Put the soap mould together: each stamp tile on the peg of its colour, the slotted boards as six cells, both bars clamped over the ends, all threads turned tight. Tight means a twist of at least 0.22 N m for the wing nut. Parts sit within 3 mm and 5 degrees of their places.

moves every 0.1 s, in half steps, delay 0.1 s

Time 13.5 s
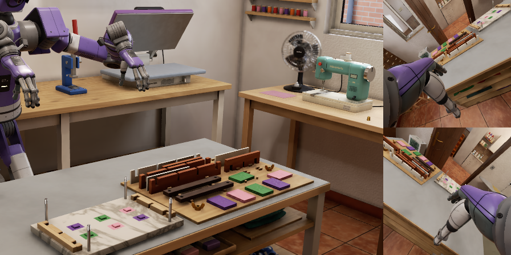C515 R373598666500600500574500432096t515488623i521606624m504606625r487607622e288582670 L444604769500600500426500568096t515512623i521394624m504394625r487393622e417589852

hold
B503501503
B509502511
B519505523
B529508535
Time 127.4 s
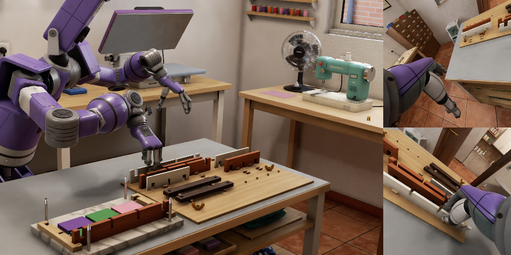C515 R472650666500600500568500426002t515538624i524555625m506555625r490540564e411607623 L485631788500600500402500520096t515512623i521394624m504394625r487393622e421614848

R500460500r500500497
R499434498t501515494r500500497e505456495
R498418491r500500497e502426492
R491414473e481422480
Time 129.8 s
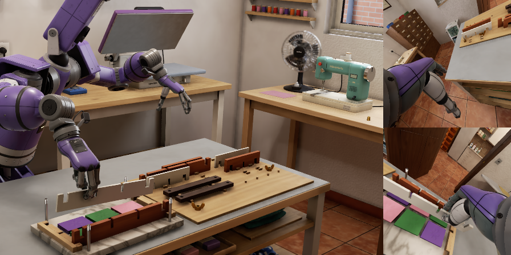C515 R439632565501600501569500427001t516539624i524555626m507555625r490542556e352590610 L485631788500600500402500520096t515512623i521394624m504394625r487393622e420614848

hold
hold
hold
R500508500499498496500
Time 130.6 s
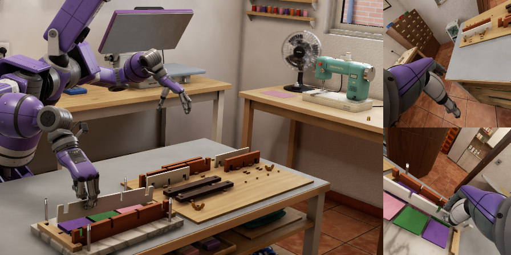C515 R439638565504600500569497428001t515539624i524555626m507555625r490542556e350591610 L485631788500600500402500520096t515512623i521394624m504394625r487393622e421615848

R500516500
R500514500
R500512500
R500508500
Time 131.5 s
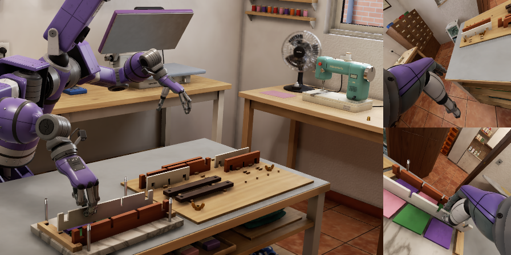C515 R439642565506600500570496429001t516539624i524555626m507555625r490542556e349592611 L485631788500600500402500520096t515512623i521394624m504394625r487393622e421614848

R503510503500500500500
R502512501502500499500
R500512500503500497500
R498512499504500495500t502515494m499493496r500501499
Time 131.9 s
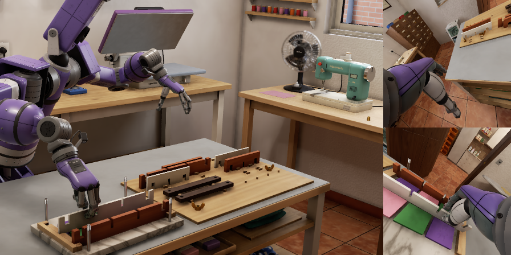C515 R440645565506600500570496428001t515539624i524555626m507555625r490542556e350592610 L485631788500600500402500520096t515512623i521394624m504394625r487393622e421614848

R498510499504500495500
R499510498503500497500
R501506498502500499500
R500502500
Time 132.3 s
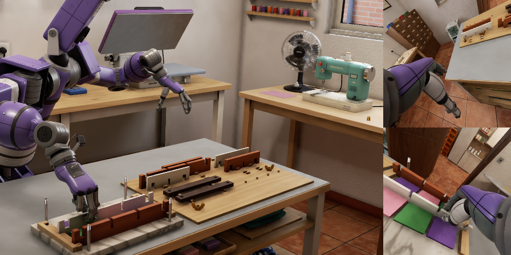C515 R439647565509600502570495428001t515539624i524555626m506555624r490543555e349592611 L485631788500600500402500520096t515512623i521394624m504394625r487393622e421614848

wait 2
Rt502511496i499493497m499495498
Rt501504499i500498499m500498499
Rt500499500i500501500m500501500
Rt500499500i499501500m500501500
Rt500498500i499502500m500502500
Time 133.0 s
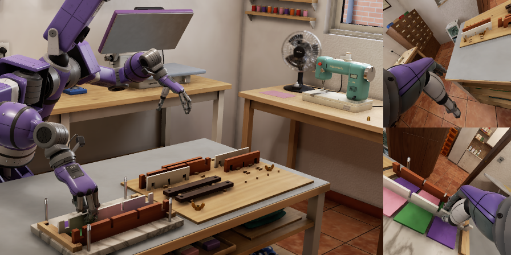C515 R439647565509600503570495428004t516537624i524556626m506556625r490543555e349592611 L485631788500600500402500520096t515512623i521394624m504394625r487393622e421614848

Rt500498500i500502500m500502500
Rt500494500i500507500m500506500r500499502
Rt500489500i500512500m500511500r500499505
Rt500485501i500514500m500515501r500497506
Ri500511500m500512501r500498507
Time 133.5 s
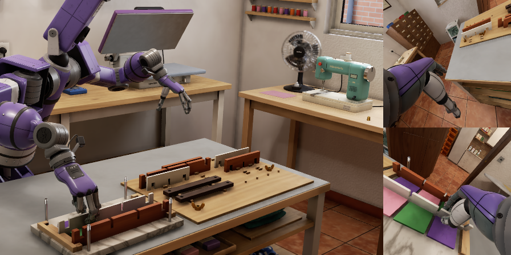C515 R439647565509600503570496428017t515531624i523563626m506562624r490542557e349592611 L485631788500600500402500520096t515512623i521394624m504394625r487393622e421614848

Rt500493500r500499505
Rr500500504
hold
hold
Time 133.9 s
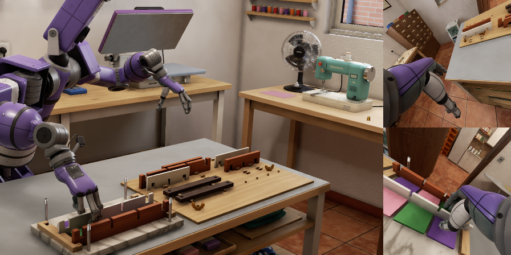C515 R439647565509600503570496428039t515520624i523574626m506574625r490540565e349592611 L485631788500600500402500520096t515512623i521394624m504394625r487393622e421614848

R500498500
R500482500
R500462500
R501436502
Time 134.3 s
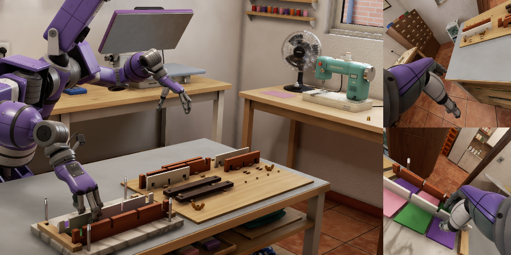C515 R439645565509600503570495428040t515519624i523574626m506574625r490540566e349592611 L485631788500600500402500520096t515512623i521394624m504394625r487393622e421614848

R506422510
R519422528498500499500
R535434552496500499500
R555462578496500499500
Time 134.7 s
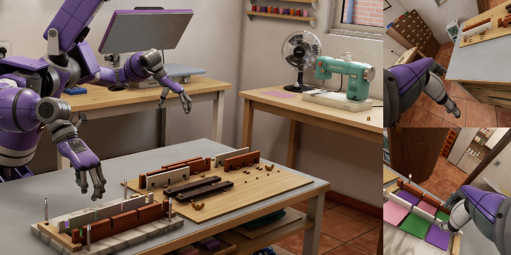C515 R442630569510600502569494428040t515519624i523574626m506574625r490540566e349591611 L485631788500600500402500520096t515512623i521394624m504394625r487393622e421614848

R567490594496500499500
R574508606494500498500
R573512608495502496500
R573514610495502496500
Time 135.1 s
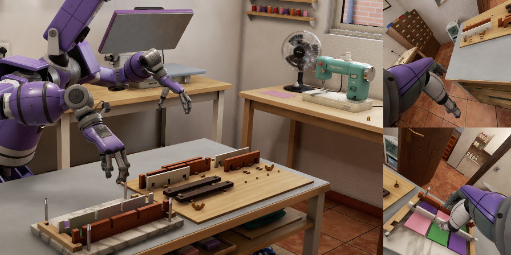C515 R455627588511599498569491428040t515519624i523574626m506574625r490540566e356591609 L485631788500600500402500520096t515512623i521394624m504394625r487393622e421614848

R573514608494500498500
R575514609494500498500e594506499
R577514611494500498500e600506507 Le499496502
R574510606493502496500
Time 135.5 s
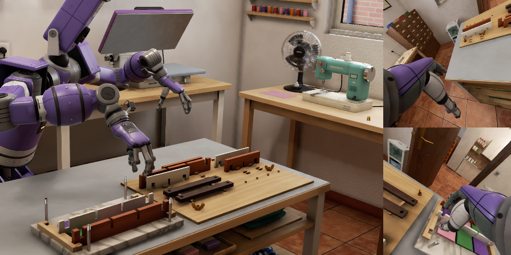C515 R470630611513599494568487428040t515519624i523574626m506574625r490540566e373594609 L485631788500600500402500520096t515512623i521394624m504394625r487393622e421615848

R573516610495500496500
R573516610494500498500
R573514608494502498500
R575514610494502498500e617508558
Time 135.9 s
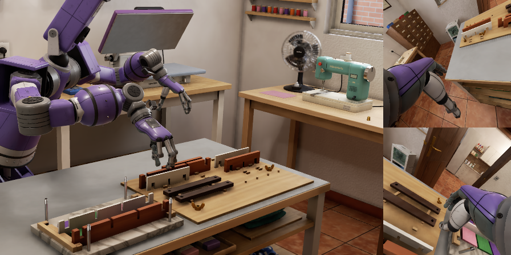C515 R485633633515598489567482428040t515519624i523574626m506574625r490540566e395597614 L485631788500600500402500520096t515512623i521394624m504394625r487393622e421614849

R575514609495500496500e608506566
R572512606493500496500e600510574
R572516607e595510583
R572514607495502496500e589506591
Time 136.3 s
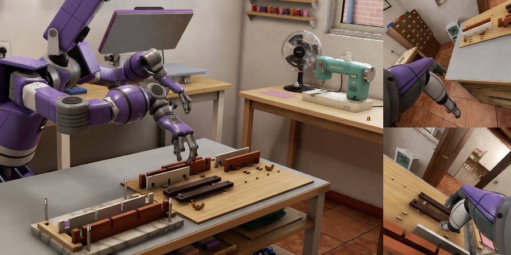C515 R501636656516598485566478429040t515519624i523574626m506574625r490540566e418599627 L485631788500600500402500520096t515512623i521394624m504394625r487393622e421614849

R573512608493502496500e583504602
R567512600493500496500e571506603
R559512587e556502595
R542510564496500499500e536504572
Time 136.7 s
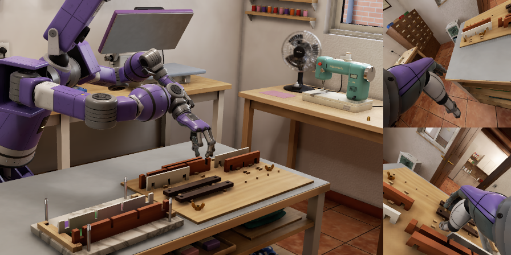C515 R515639677518597481565474429040t515519624i523574626m506574625r490540566e435600648 L485631788500600500402500520096t515512623i521394624m504394625r487393622e421614849

R528504539e520502547
R513502520499500498500
R505500505
hold
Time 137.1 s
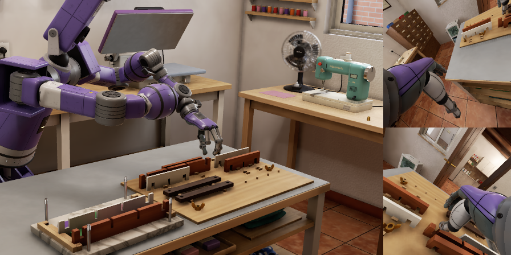C515 R520639684518596479565472429040t515519624i523574626m506574625r490540566e440600659 L485631788500600500402500520096t515512623i521394624m504394625r487393622e421614849

hold
hold
R501514498
R501526498
R501528498
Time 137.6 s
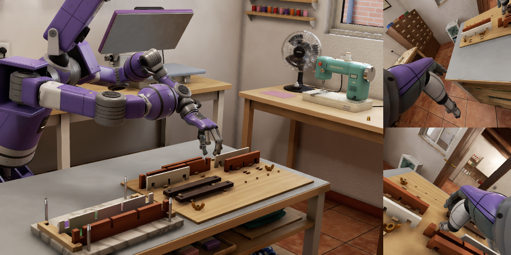C515 R520640684519596479565472429040t515519624i523574626m506574625r490540566e440601659 L485631788500600500402500520096t515512623i521394624m504394625r487393622e420614849

R497520497
R489512489
R477506479
R471504471
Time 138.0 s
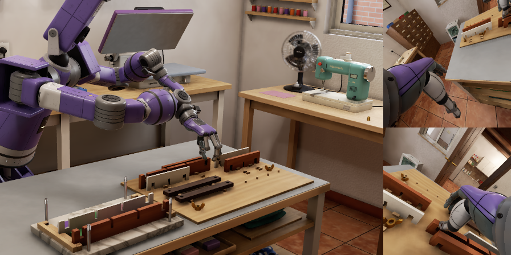C515 R519644683519596479565472429039t516520624i523574626m506574625r490540566e439603658 L485631788500600500402500520096t515512623i521394624m504394625r487393622e420614849

R466504467t498498501
R466502467
R466502467e477496458
R464504467t497498500e475496458
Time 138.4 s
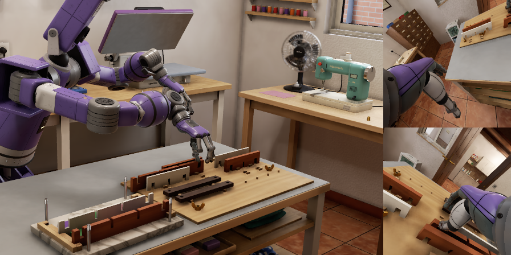C515 R513644677519596480565472429039t516520625i523574626m506574625r490540566e435604650 L485631788500600500402500520096t515512623i521394624m504394625r487393622e420614849

R464504467t497497500e474498459
R466504467
R466504467t498497500
R466502467
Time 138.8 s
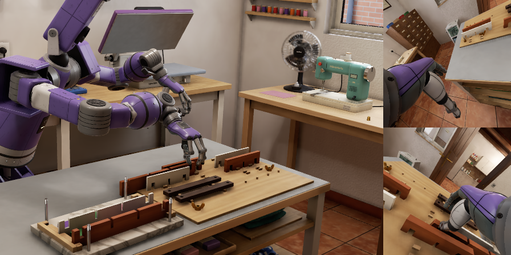C515 R506644671519596480565472429039t515520625i523574626m506574625r490540566e430603642 L485631788500600500402500520096t515512623i521394624m504394625r487393622e420614849

R464504467
R467504470
R472504475
R483502485
